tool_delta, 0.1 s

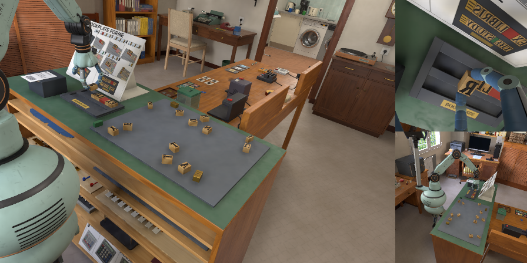R -410 484 1103, 8 99 10, 81 -1 -58, 93, tips 0 -111 126, 23 13 147, -22 13 147. Base. Camera 1412, 7 51 85, 99 -14 0

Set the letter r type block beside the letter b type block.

R498496509501500500485t500500500i492499498m508500498
